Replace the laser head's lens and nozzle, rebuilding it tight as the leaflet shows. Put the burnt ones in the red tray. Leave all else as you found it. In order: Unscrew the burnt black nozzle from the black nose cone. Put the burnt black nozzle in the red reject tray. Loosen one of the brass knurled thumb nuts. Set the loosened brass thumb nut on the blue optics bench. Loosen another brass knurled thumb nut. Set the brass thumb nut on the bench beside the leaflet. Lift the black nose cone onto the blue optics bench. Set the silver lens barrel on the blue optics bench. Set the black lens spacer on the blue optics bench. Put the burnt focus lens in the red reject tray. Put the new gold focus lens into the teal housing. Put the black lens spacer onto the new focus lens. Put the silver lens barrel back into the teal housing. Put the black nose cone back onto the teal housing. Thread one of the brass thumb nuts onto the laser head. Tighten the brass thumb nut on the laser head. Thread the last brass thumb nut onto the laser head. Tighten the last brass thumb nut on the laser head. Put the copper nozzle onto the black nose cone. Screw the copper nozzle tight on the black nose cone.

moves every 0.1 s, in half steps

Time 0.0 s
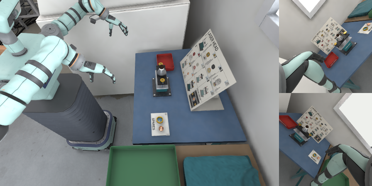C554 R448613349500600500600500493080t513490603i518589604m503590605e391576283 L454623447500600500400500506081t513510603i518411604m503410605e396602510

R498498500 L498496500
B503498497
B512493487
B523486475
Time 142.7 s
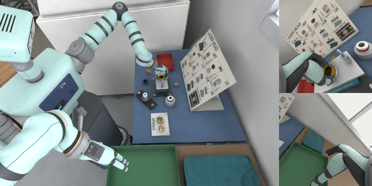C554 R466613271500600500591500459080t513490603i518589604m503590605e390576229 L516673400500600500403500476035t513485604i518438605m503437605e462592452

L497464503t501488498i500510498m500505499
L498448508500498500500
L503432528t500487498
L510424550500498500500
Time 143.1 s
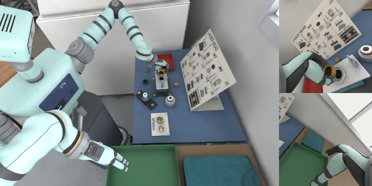C554 R466613271500600500591500459080t513490603i518589604m503590605e390576229 L516663403500600500403500475034t513485605i518439605m503438605e456590456

L514438574500496500500
L518464589502496499500
L519502594502496499500
L518534589500496500500
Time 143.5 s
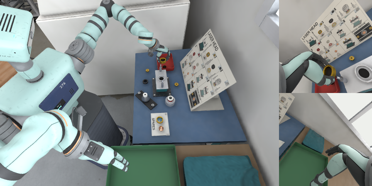C554 R466613271500600500591500459080t513490603i518589604m503590605e390576229 L520656421500600500404500472034t512485605i518440605m503438605e444591463

L517554583500496500500
L514564580501496498500
L513566578501496498500
L513566576500496500500
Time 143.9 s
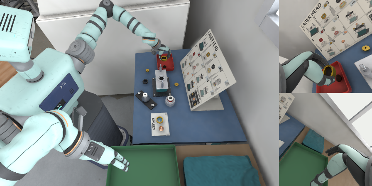C554 R466613271500600500591500459080t513490603i518589604m503590605e390576229 L524670439500600500405500470034t512485605i518440605m503438605e443592464

L513560570
L511552561502498499500
L505538543502496499500
L504524526
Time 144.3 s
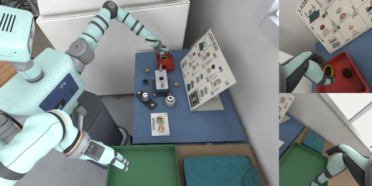C554 R466613271500600500591500459080t513490603i518589604m503590605e390576229 L527682453499600500405499467034t512485605i518440605m503438605e447594462

L500512515
L499506510
L499502504
Lt502487497
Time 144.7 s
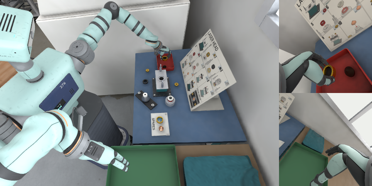C554 R466613271500600500591500459080t513490603i518589604m503590605e390576229 L527685455500600500406500467034t512485605i518440605m503438605e449594462

hold
hold
L496504499
L496514499
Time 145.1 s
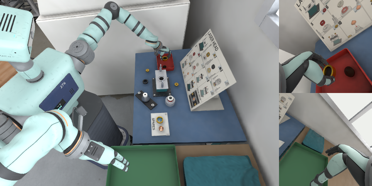C554 R466613271500600500591500459080t513490603i518589604m503590605e390576229 L527686455500600501406500467034t513485604i518440605m503438605e449595462

L498522499
L498526499
L499526498
L499520498
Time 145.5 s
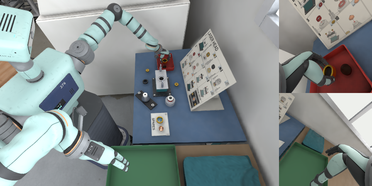C554 R466613271500600500591500459080t513490603i518589604m503590605e390576229 L528692455499600501406500467034t513485604i518440605m503438605e453597460

L496514499
L496510499
L496506499
hold
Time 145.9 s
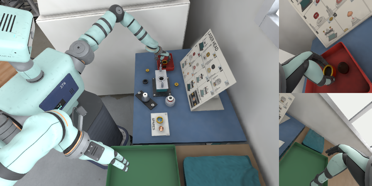C554 R466613271500600500591500459080t513490603i518589604m503590605e390576229 L527695455500600501406500467034t513485604i518440605m503438605e455598459

L498498499
hold
hold
Lt501490499i499507499m500503500
L498496499498498499500t500497500i500502500m500501500
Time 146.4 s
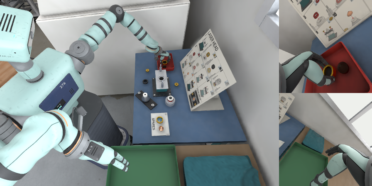C554 R466613271500600500591500459080t513490603i518589604m503590605e390576229 L528695455500600501406500467034t513485604i518439605m503438605e455598459

Lt500501500i500499500m500499500
Lt500501500i500499500
Lt500501500i500498500m500498500
L496490499502498501500t500502500i500498500m500497500
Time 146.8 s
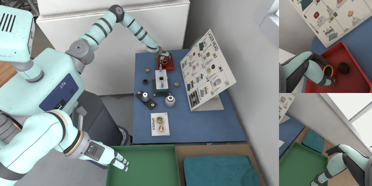C554 R466613271500600500591500459080t513490603i518589604m503590605e390576229 L528695455500600500406500466038t513487604i518437606m503436605e455598459

L497474497t500505500i500493500m500494500
L498456493t500510500i500488500m500489500
L493434478t500512500i500486500m500487500
L491418456498502499500t500508500m500491500
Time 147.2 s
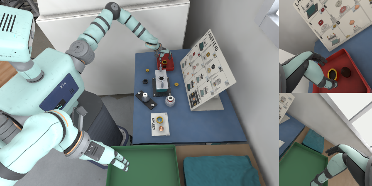C554 R466613271500600500591500459080t513490603i518589604m503590605e390576229 L527685452500600500406500466061t513498605i518424606m503424606e450595461

L487418439
L486422428500502500500
L485424424
L485424422500504500500
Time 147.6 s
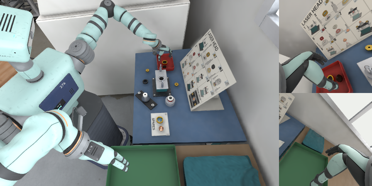C554 R466613271500600500591500459080t513490603i518589604m503590605e390576229 L524668436500600500406500467066t513500604i518422606m503422606e444592464

L485426422
L484432419
L482456412499502502500
L482482404
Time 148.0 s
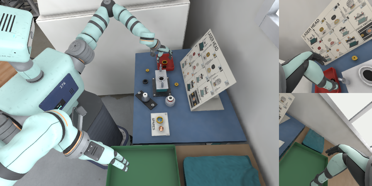C554 R466613271500600500591500459080t513490603i518589604m503590605e390576229 L521657418500600500405500469066t513500604i518421606m503422606e446591462

L483506400500504500500
L481520398
L481526400500502500500
L481528400500502500500
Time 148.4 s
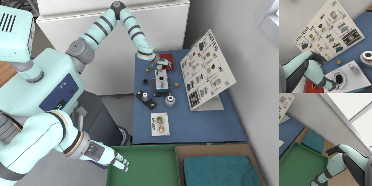C554 R466613271500600500591500459080t513490603i518589604m503590605e390576229 L518662396500600501405500470066t513500604i518421606m503422606e460592453

L479526399e572508430
L479526399500504500500e568506423
L480530402e564510415
L482536404
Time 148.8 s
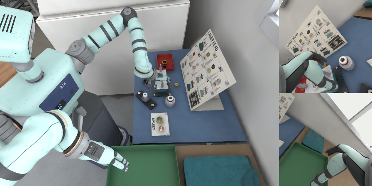C554 R466613271500600500591500459080t513490603i518589604m503590605e390576229 L514669374500600501404500472066t513500604i518421606m503422606e475594436

L483538407498502499500
L481542408498504499500
L481544408
L482542411498502499500
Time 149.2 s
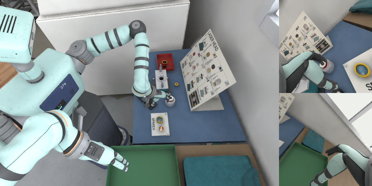C554 R466613271500600500591500459080t513490603i518589604m503590605e390576229 L510679353500600501404500474066t513500604i518421606m503422606e485600416

L482540417498502499500
L484534428498504499500e511520420
L488524449e504510437
L492514467e501504457
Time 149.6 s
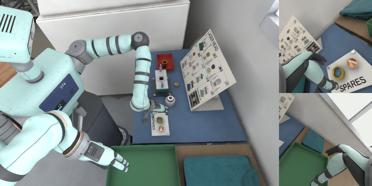C554 R466613271500600500591500459080t513490603i518589604m503590605e390576229 L508687339500600500403500475066t513500604i518421606m503422606e488605399

L496508482e499500471
L498502491e499496481
L497500497500500500500
L498498499
